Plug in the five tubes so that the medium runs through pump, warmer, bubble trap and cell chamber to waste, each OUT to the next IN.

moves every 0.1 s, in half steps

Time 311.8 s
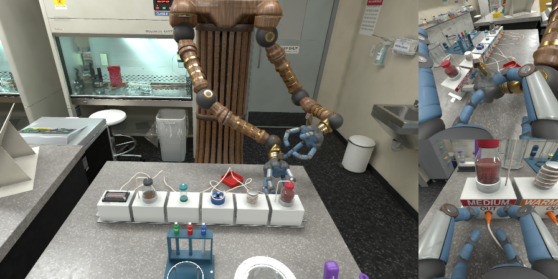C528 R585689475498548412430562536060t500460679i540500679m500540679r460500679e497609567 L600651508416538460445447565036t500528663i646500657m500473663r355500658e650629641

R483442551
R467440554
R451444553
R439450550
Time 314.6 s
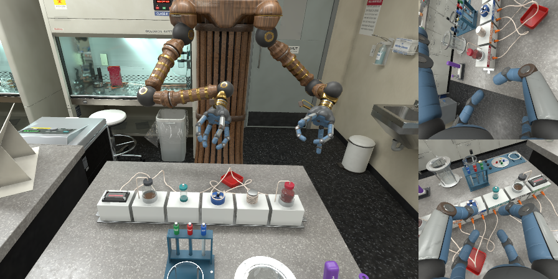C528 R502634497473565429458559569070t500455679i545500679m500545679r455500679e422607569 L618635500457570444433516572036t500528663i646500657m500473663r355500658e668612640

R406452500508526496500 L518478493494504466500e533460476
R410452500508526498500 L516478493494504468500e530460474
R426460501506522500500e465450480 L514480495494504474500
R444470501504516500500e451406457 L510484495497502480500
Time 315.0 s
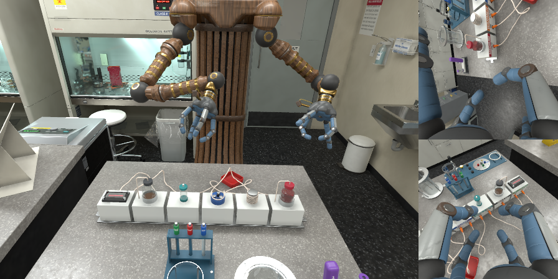C528 R484626497464569437471556578070t500455679i545500679m500545679r455500679e413602570 L622631498471576442441533573036t500528663i646500657m500473663r355500658e675604635

R452474501504514500500e453400459 L510488497499502482500
R450472501504514498500e458414473 L508486498499502482500
R432464500506518498500e455410481 L514480495499504476500
R414454501508522498500e447402489 L518476493498506470500
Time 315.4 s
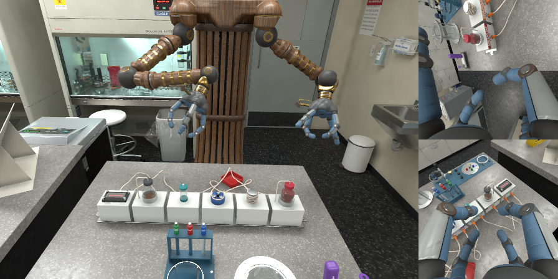C528 R471619497457571444482554582070t500455679i545500679m500545679r455500679e402581564 L626628497482580442449543574036t500528663i646500657m500473663r355500658e678598631

R408450500508524498500e448406499 L521474491498506468500
R408450500506524498500e452414507 L521472491500504468500
R408450502506524500500e452402509 L519472491500504472500
R406452502506522500500e453384513 L519476491501504478500
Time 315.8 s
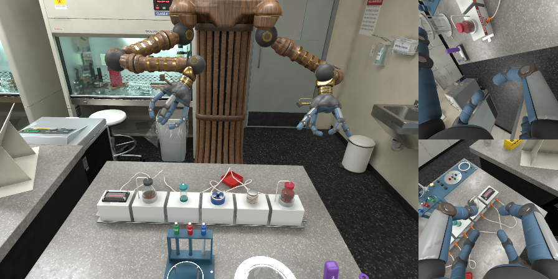C528 R453610497450573454495551586070t500455679i545500679m500545679r455500679e390560565 L630623494497582442461552576036t500528663i646500657m500473663r355500658e683587624

R408450500504520500500e457374519 L518480493501502484500
R408450502504520500500e463368524 L514484495501502488500e505484484
R410452504504518502500e472364530 L506490500e503488486
R414454501504516502500e480368533 L500496502
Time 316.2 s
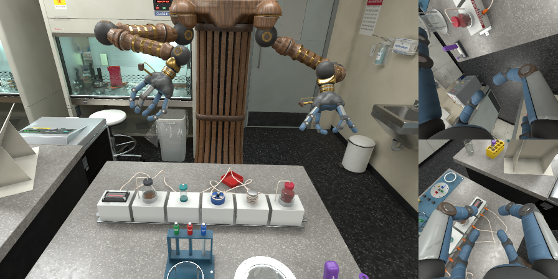C528 R433599497443574464508549587070t500455679i545500679m500545679r455500679e381531571 L634620493503582443468555577036t500528663i646500657m500473663r355500658e685583621

R424458501502512500500e492384533
R436466502502510500500e492420531
R452476503502506500500e491464523
R466482502500504500500e491490515
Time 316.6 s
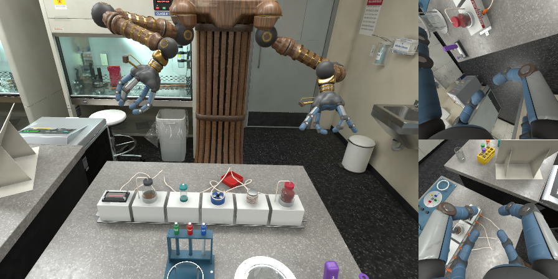C528 R419592497440574469514547587070t500455679i545500679m500545679r455500679e379512578 L634620493503582443468555577036t500528663i646500657m500473663r355500658e685582621

R482490501e494498506
Re502500498
R500498502500500500500
R500498504
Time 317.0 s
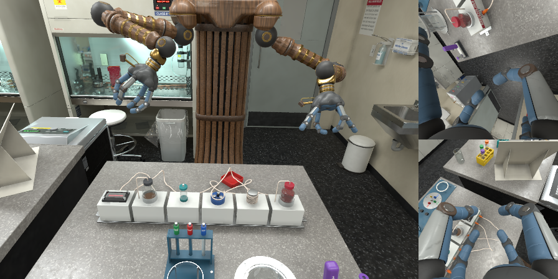C528 R416591497440574470515547587070t500455679i545500679m500545679r455500679e378511580 L634620493503582443468555577036t500528663i646500657m500473663r355500658e685583621

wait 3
R500500504
hold
hold
R498500502
hold
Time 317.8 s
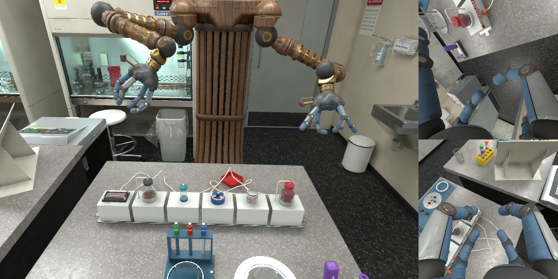C528 R416591497440574470515547587070t500455679i545500679m500545679r455500679e378512580 L634620493503582443468555577036t500528663i646500657m500473663r355500658e685582621

B500498500
B499493500
B498485500
B498476500
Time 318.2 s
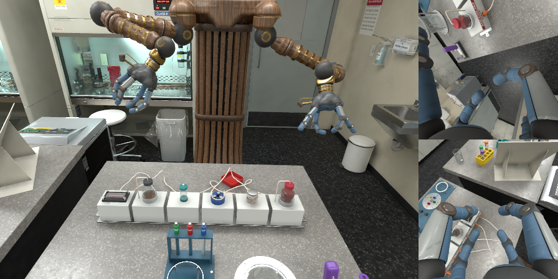C528 R414591498440574470515547587070t500455679i545500679m500545679r455500679e375512580 L632621493503582443467555577036t500528663i646500657m500473663r355500658e682582621

B498469500
B497462501
B496455501
B496450501
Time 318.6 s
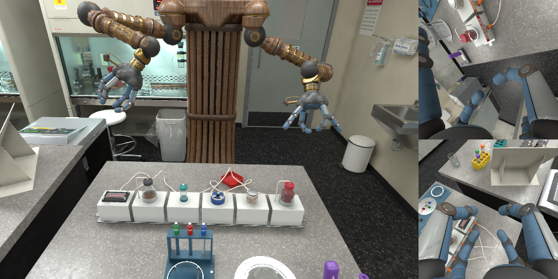C528 R397591499440574470515547587070t500455679i545500679m500545679r455500679e358512582 L615620495503582443468555577036t500528663i646500657m500473663r355500658e665582623

B495445500
B495441500
B495438501
B494435501
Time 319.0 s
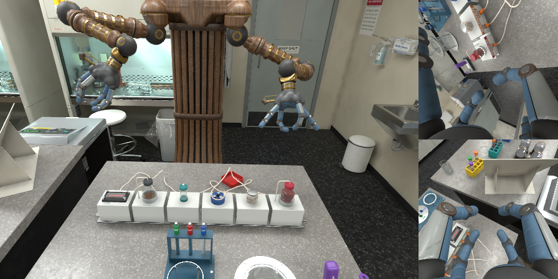C528 R372591502440574470515547587070t500455679i545500679m500545679r455500679e333512584 L589620498503582443467555577036t500528663i646500657m500473663r355500658e640582626

B494433500
B494433500
B495434501
B495435501
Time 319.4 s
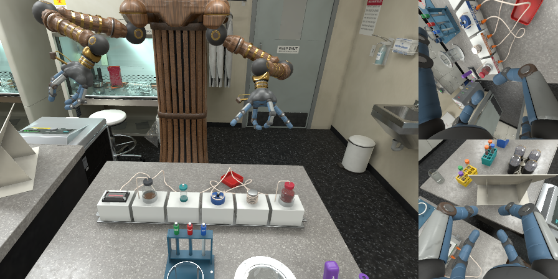C528 R342591505440574470515547587070t500455679i545500679m500545679r455500679e303512587 L559620502504582443467555577036t500528663i646500657m500473663r355500658e610583630

B495438501
B495441500
B495445500
B495450500
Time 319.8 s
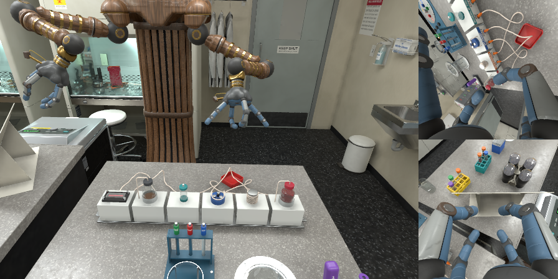C528 R315591508441574469515547587070t500455679i545500679m500545679r455500679e277512590 L533620504504582443467555577036t500528663i646500657m500473663r355500658e583582633

B496456501
B497462501
B497469500
B498476500
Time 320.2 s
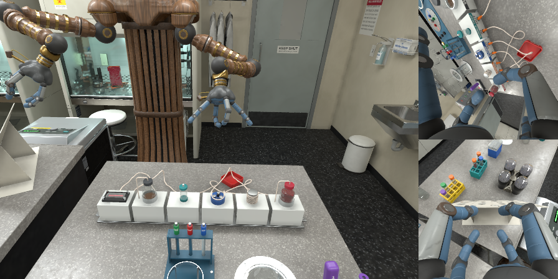C528 R300591509441574469515547587070t500455679i545500679m500545679r455500679e260512591 L517620507504582443467555577036t500528663i646500657m500473663r355500658e566582635

B499484500
B499492500
hold
hold
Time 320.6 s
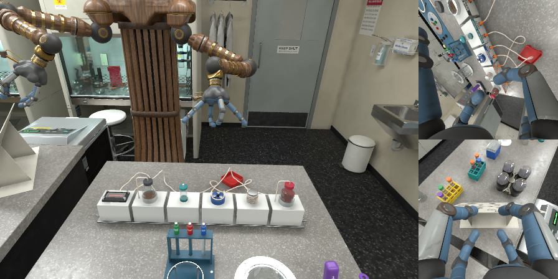C528 R294591510441574469515547587070t500455679i545500679m500545679r455500679e255512592 L511620507504582443467555577036t500528663i646500657m500473663r355500658e562582636

hold
hold
hold
R494502502
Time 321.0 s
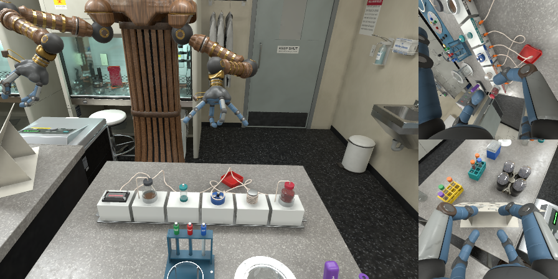C528 R295591510440574469514547587070t500455679i545500679m500545679r455500679e255512592 L512620507504582443467555577036t500528663i646500657m500473663r355500658e562582636

R488512501502500496500
R482522497503500492500
R474534494505500488500
R465540492509500483500
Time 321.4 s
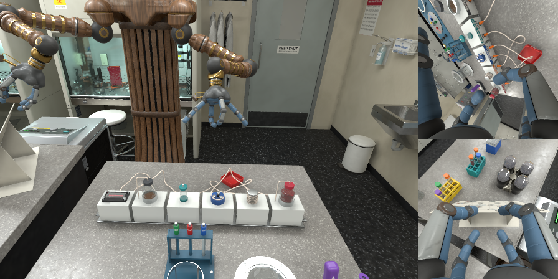C528 R291596509445578472517544588070t500455679i545500679m500545679r455500679e252515594 L512620507504582443467555577036t500528663i646500657m500473663r355500658e562582636

R465540492509500481500
R469534492507500484500
R476528496503500488500
R484520497501500492500
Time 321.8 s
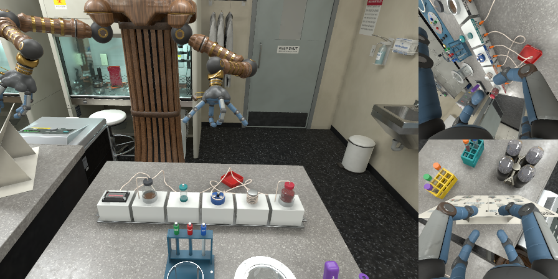C528 R285605507454586477522536591070t500455679i545500679m500545679r455500679e248522599 L512620507504582443467555577036t500528663i646500657m500473663r355500658e562582636

R492510500
hold
hold
hold
hold
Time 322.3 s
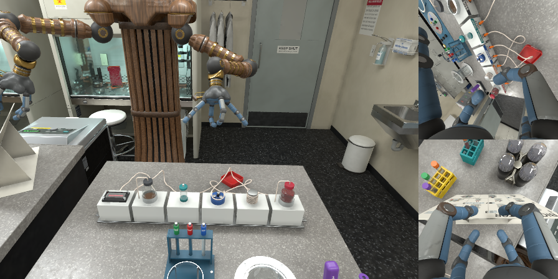C528 R284606507456587477523536591070t500455679i545500679m500545679r455500679e247523599 L512620507504582443467555577036t500528663i646500657m500473663r355500658e562582636

R500498502
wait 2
R494512498t500506500i494500500m500495500r505500500
R486526497
R482534495t500506500m500495500r505500500
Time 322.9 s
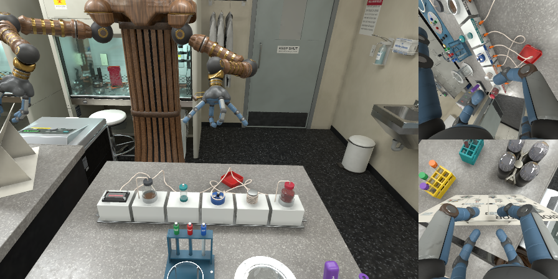C528 R282610506456587477523535591061t500460679i540500679m500541679r459500679e247525599 L512620507504582443467555577036t500528663i646500657m500473663r355500658e562582636

R482534495t500506500i494500500m500495500r505500500e502518494
R484532497t500506500i494500500m500495500r505500500e503514492
R486524497t500506500i494500500m500495500r505500500
R490518499500498500500t500506500i494500500m500495500r505500500
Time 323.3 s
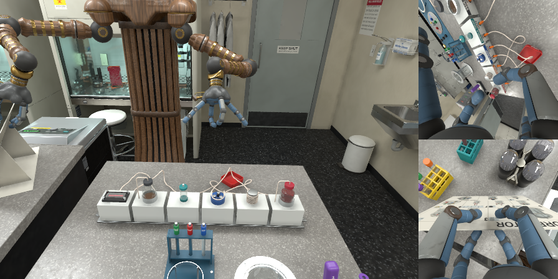C528 R279617504456587477522535591048t500467679i534500679m500535679r464500679e247528599 L512620507504582443467555577036t500528663i646500657m500473663r355500658e562582636

R494510500t500506500i494500500m500495500r505500500
R498504500t500506500i494500500m500495500r505500500
Rt500506500i494500500m500495500r505500500
Rt500506500i494500500m500495500r505500500
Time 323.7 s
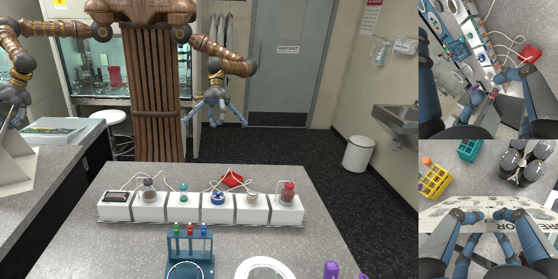C528 R278618504456587477522535591037t500474679i528500679m500531679r469500679e247529599 L512620507504582443467555577036t500528663i646500657m500473663r355500658e562582636

Rt500506500i494500500m500495500r505500500
Rt500506500i494500500m500494500r505500500
Rt500506500i494500500m500494500r506500500
Rt500506500i493500500m500494500r506500500
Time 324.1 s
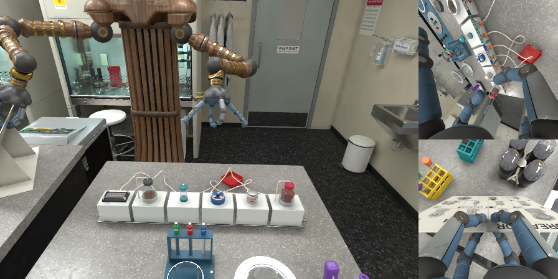C528 R278618504456587477522535591021t500482679i520500680m500523679r476500679e247529599 L512620507504582443467555577036t500528663i646500657m500473663r355500658e562582636

Rt500506499i493500499m500494499r506500499
Rt500506499i493500499m500494499r506500499
Rt500506500i493500499m500494500r506500500
Rt500499500i494500500
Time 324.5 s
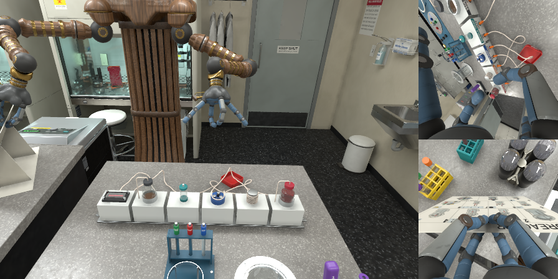C528 R278618504456587477522535591009t500488680i513500680m500517679r483500679e247529599 L512620507504582443467555577036t500528663i646500657m500473663r355500658e562582636

Rt500499499i494500499m500495500r505500500
Rt500501499i498500499m500498499r501500499
Rt500509497i491500494m500491495r508500495
Rt500514494i484500490m500485491r515500491
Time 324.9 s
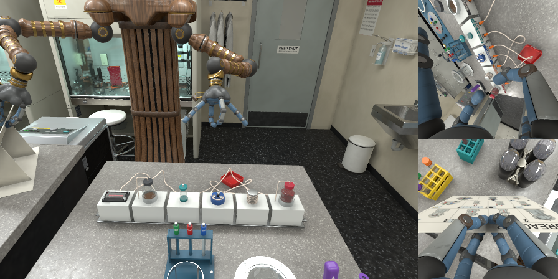C528 R278618504456587477522535591006t500489679i512500679m499514678r485501678e247529599 L512620507504582443467555577036t500528663i646500657m500473663r355500658e562582636

Ri483500490
Rm502487492r512498493
Rt500510494
Rm503488493
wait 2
R500482504
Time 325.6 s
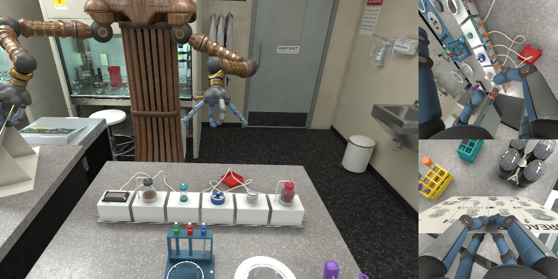C528 R279618504456587477522535591004t500490679i511501679m498513678r486502677e247529599 L512620507504582443467555577036t500528663i646500657m500473663r355500658e562582636

R504464504
R525450508500498500500t500511493i483499489m504487492r512497493
R549446515500492500500
R571454520500480498500t500513492i481499488m505485491r514497492
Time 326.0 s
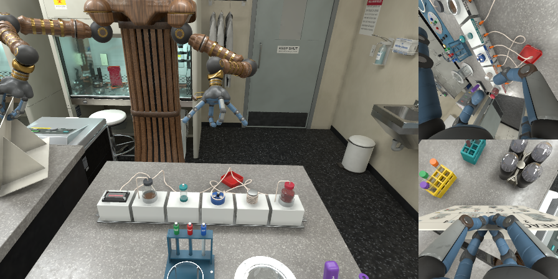C528 R284609505457587476519535592004t500489679i511500679m498513678r487501677e247524599 L512620507504582443467555577036t500528663i646500657m500473663r355500658e562582636

R582472523500470498500t500515491i479500487m505484490r516497491
R578484523500466498500t500516491i479499486m505483490e506488496
R571492522500464498500r516497491e504492498
R565496520498464498500i479499487e498500502
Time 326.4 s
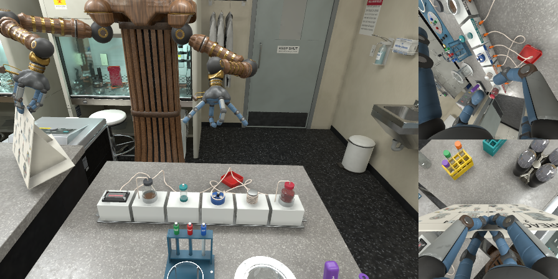C528 R302605509465587466496535594003t500490679i511500679m499513678r487502677e248521599 L512620507504582443467555577036t500528663i646500657m500473663r355500658e562583636

R561498518496464498500e496500504
R559500518496466498500
R557500518496466500500
R557498516494464500500
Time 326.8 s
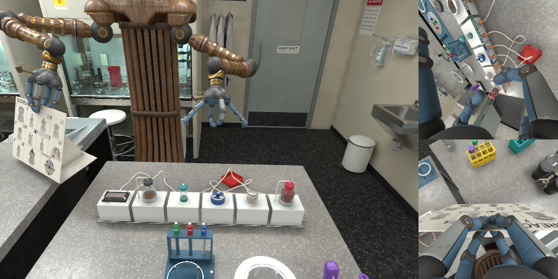C528 R315605513476586455472538588003t500490679i511500679m499513678r487502677e247521600 L512620507504582443467555577036t500528663i646500657m500473663r355500658e562582636

R559498518494464502500
R559498520494466502500t500516490m506483490r515495491
R563498520492466502500
R567498520490466503500
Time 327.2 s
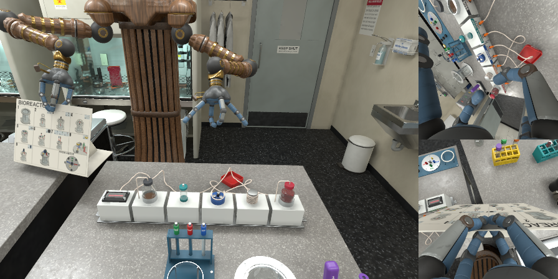C528 R330605516487583446449541575003t500490679i511500679m499513678r487502677e248522599 L512620507504582443467555577036t500528663i646500657m500473663r355500658e562582636

R573498521490466505500
R584498523490470505500
R594498526492476504500
R600498526494486502500
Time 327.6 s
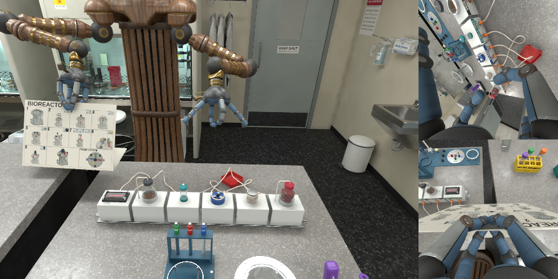C528 R348605520497579439432543559003t500490679i511500679m499513678r487502677e253523591 L512620507504582443467555577036t500528663i646500657m500473663r355500658e562582636

R602498526t500517489i479500486m507484490r514494491
R604498526
R602496528
R602496528
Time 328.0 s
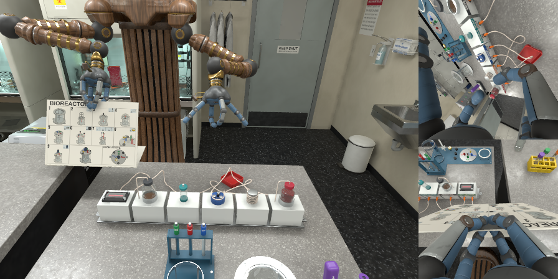C528 R372605526498579438431544557003t500490679i511500679m499513678r487502677e271526572 L512620507504582443467555577036t500528663i646500657m500473663r355500658e562582636

R600498528
R600502526
R598506526
R594522524i479500486m508485491r513493493
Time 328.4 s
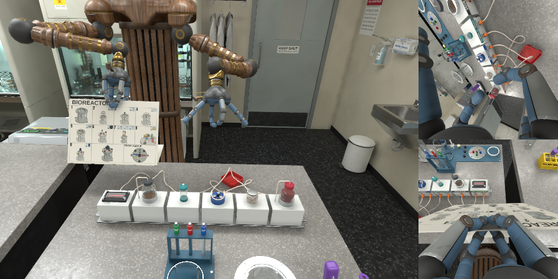C528 R394606531498579438431543557003t500490679i511500679m499513678r487502677e295529558 L512620507504582443467555577036t500528663i646500657m500473663r355500658e562582636

R586544523
R567566520
R547582515
R525588510t500518488i479501486
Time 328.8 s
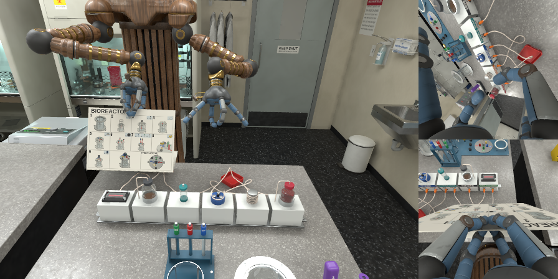C528 R411620535498579439431543558003t500490679i511500679m499513678r487502677e314540551 L512620507504582443467555577036t500528663i646500657m500473663r355500658e562582636

R508586505
R498572504
R496558504
R496542504
